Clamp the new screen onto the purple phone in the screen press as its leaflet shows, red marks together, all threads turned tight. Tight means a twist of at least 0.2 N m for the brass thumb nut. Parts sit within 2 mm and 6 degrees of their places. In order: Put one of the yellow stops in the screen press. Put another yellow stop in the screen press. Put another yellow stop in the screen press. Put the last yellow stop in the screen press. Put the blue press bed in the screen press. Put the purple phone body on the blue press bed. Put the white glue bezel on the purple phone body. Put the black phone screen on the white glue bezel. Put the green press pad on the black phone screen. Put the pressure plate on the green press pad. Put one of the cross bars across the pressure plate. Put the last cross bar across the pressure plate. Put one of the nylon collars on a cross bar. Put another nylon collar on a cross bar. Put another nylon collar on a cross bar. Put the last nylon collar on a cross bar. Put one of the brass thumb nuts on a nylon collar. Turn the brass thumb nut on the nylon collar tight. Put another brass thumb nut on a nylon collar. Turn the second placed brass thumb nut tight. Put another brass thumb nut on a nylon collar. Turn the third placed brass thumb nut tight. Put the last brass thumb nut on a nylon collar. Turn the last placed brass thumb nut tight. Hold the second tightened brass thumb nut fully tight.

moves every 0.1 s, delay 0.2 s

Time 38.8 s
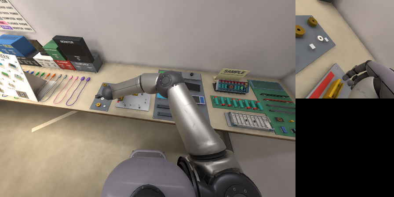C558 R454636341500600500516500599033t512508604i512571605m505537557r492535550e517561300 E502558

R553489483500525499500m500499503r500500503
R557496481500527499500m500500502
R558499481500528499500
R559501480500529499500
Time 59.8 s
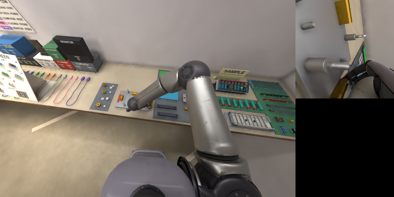C558 R505645329550586493515500599023t513515604i513563605m506537553r492536547e533553302 E502558

Rt500501500i500499500
Rt500499500i500501500
Rt500498500i500503500
Rt500496500i500504500
Rt500494500i500506500m500500502r500499501
Rt500494500i500506500m500499505r500499504
Rm500500505r500499504
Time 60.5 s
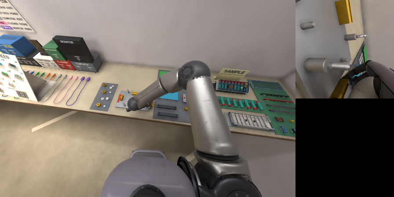C558 R505645329549587492515500599028t513511604i513567605m506537553r492536547e533553302 E502558

Rm500500505r500499505
Rm500500505r500499505
hold
Rm500500503
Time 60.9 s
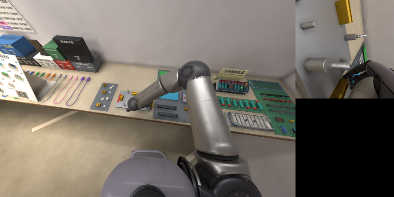C558 R505645329549587493515500599035t513506604i513572605m506537559r492534552e533553302 E502558

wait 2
R501499499501500507500
R502498499502499514500
R503497499503499520500
R504497498503499523500
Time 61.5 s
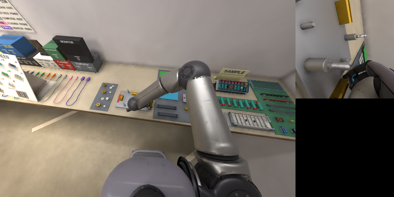C558 R505645329548587493515500599035t513506604i513572605m506537562r492534555e533553302 E502558

R503497498503500524500
R503497498503500524500
R503496499503500523500
R503496499503500522500
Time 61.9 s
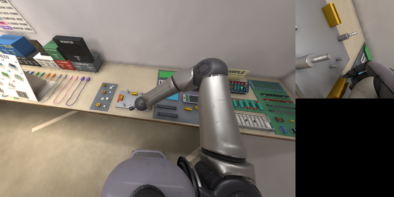C558 R505645329527596496514500599035t513506604i513572605m506537562r492534555e545550301 E502558

R502497499502500516500
hold
hold
R499500499
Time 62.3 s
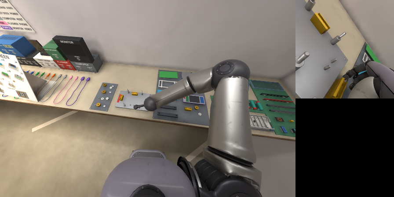C558 R506644329504600499515500599035t513506604i513572605m506537562r492534555e557550298 E502558

hold
hold
R499500500500499500500t500505500i500495500
hold
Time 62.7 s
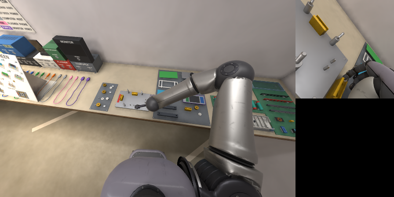C558 R506644328500600500515500599035t513506604i513572605m506537562r492534555e558550298 E502558

Rt500505500i500495500
R499500499500499500500t500505500i500495500
Ri500495500
Rt500504500i500495500
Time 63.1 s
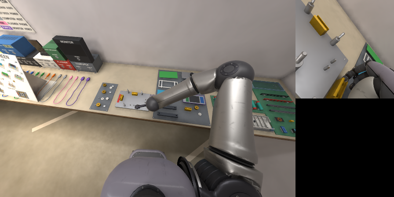C558 R505644329500600500514500599028t513511604i513566605m506537562r492534555e558550298 E502558

Rt499500500i500499500
R499499500t500505499i500495499m500500499
Rt501510499i501489498m500500497r500500498
Rt502515498i502486497
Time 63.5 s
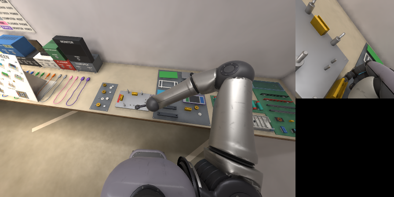C558 R505644328500600500513500599025t512513605i513564606m506537562r492534555e558550298 E502558

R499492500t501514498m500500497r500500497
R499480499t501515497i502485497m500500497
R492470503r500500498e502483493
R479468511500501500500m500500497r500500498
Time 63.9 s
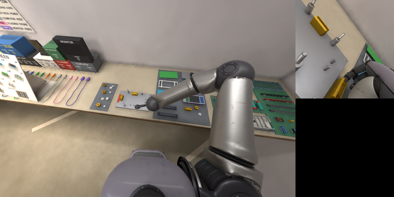C558 R505643329500600500513500599022t513515604i513562605m506537559r492534553e558550298 E502558

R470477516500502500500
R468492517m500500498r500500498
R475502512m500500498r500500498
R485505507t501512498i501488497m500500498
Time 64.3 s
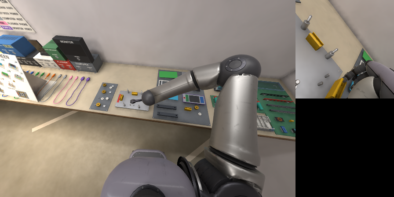C558 R499634332500600500514500599022t513515604i513562605m506537556r492534550e556545297 E502558

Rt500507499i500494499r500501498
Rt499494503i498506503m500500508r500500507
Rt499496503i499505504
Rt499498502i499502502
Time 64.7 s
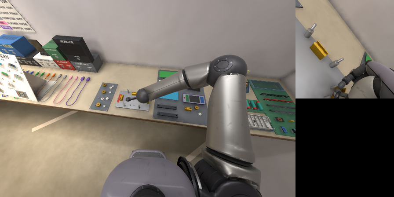C558 R495635335500600500515500599000t514531602i514545602m506537554r492534548e551546298 E502558

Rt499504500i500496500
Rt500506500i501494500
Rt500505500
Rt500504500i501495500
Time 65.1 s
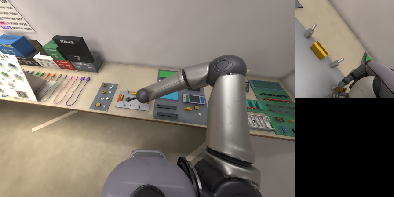C558 R495636335500600500515500599001t513528604i513548605m506537562r492534556e551546299 E502558

R500499499t500491500i499511500
R502499500500499500500t500481500i499520499
R503499500500498500500t500476500i499526499
R504499500500497500500
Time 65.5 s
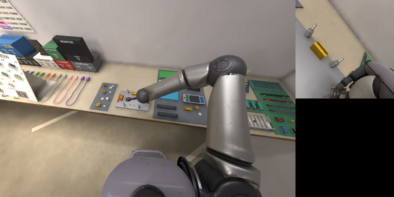C558 R495636335500600500515500599003t513528605i514549606m506537562r492534556e551546299 E502558

R505499500500497500500
R505499500500497500500
R505499500500497500500
R505499499501497500500
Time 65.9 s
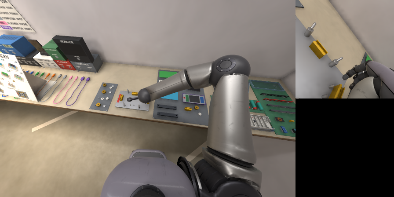C558 R496635335500600500512500599034t513508605i513571605m506537562r492534556e552546298 E502558

R505498500501497500500
R505498500
R505499500500498500500
R504499499500498500500
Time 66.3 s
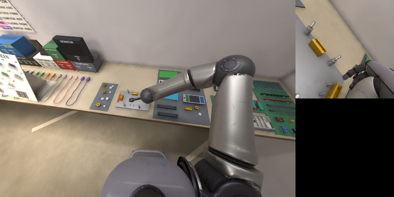C558 R498635335500600500509500600035t513507604i513572605m506537562r492534556e554545297 E502558

R503499499500498500500
hold
hold
hold
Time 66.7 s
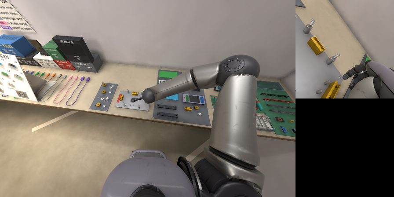C558 R499635335500600500507500600035t513507604i513572605m506537562r492534556e556545297 E502558

hold
R499504500500499500500
R499508500500498500500t500505500i500495500
R499515500t500506500i500494500
R499518499i500494500
R499515499t500504500i500495500
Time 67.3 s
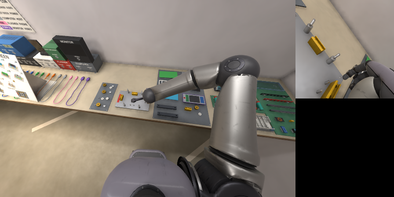C558 R500636335500600500505500600034t513508605i513571605m506537562r492534556e556545297 E502558

Rt500504500i500495500
Rt500504500i500495500
Rt500501500i499500500
R500501499t500507499i500494499m500500499r500500499
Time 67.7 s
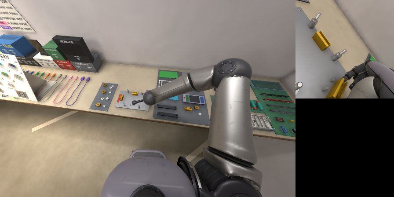C558 R499641335500600500504500600025t513513605i513564605m506537562r492534556e555548298 E502558

Rt501513498i502487498m500500497r500500497
Rt501516497i502483497
Rm500500497
R499496500t501518496i502483496m500500497r500500498
R499487500i502483496r500500498
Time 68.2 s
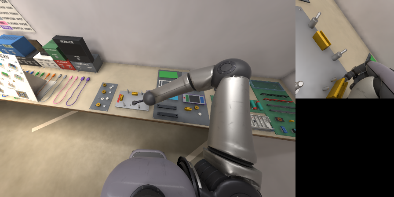C558 R500641335500600500505500600022t513515604i513562605m506537560r492534553e555549298 E502558

R497482500500501500500m500500497r500500498
R493483499500504500500r500500498
R489489498500507499500
R485494499500509499500m500500498r500500498
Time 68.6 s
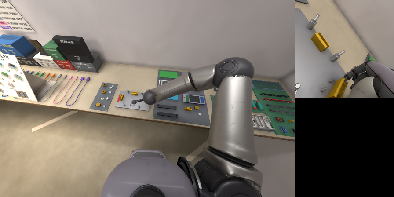C558 R499638335500600500505500600022t513515604i513562605m506537556r492534551e556547297 E502558

R486497499500508500500
R490499499500506500500
Rm500501499r500501499
hold
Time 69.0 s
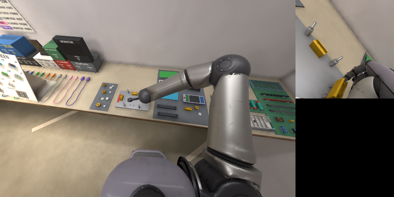C558 R496636335500600500513500599022t513515604i513562605m506537554r492534549e551546298 E502558

hold
R500500500r499501499
R500502500500501500500
R500506500
R499511500
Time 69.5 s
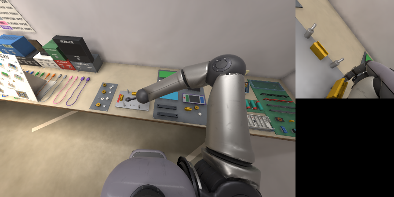C558 R495636335500600500516500599022t513515604i513562605m506538553r491535548e550546299 E502558

R499514499
R499514499e499512504
R499510499
hold
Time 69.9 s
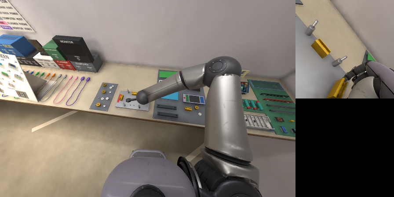C558 R495639335500600500516500599022t512515604i513562605m506538553r491536547e549548299 E502558

hold
hold
Rt501513498i501487497r500501500
Rt500504499i500495499r500501500
Rt500499500i500501500r500499500
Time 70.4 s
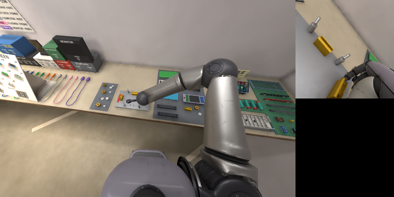C558 R495641335500600500516500599023t512514604i512563605m506538553r491536547e549550300 E502558

Rt500498500i500502500r500499500
Rt500497500i500503500
Rt500496500i500504500
Ri500505500m500499504r500499504
Rm500500505
Rt501499500i500502500m500500505r501499505
Rm500500505r501500505
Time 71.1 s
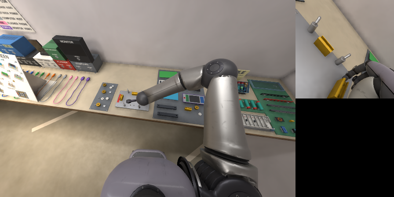C558 R495641335500600500516500599030t512510604i512569605m506537555r491535549e549550300 E502558

Rr500500504
Rm500499503
hold
hold
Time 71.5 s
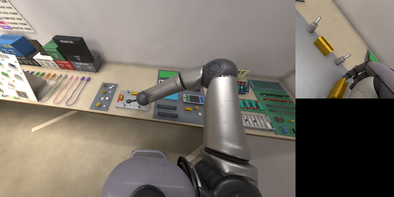C558 R495641335500600500516500599031t513509604i512570605m506537561r491534555e549550300 E502558

R501486499
R504473498t500505500i500496500
R518465495i500495500
R534467492500501500500t500505500i500495500
R551477488t500504500i500495500
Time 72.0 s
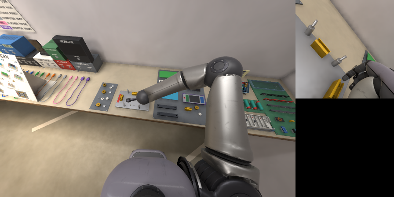C558 R495637335500600500516500599028t513511604i512568605m506537562r491534555e550548299 E502558

R563488486t500504500i500495500e557488472
R568496484500502500500t500501500i500498500e561495468
R570500484t500507499i501493499m500500499r500500499e561500463
R570501483t500501500i500498500m500500501r501500500e560503457
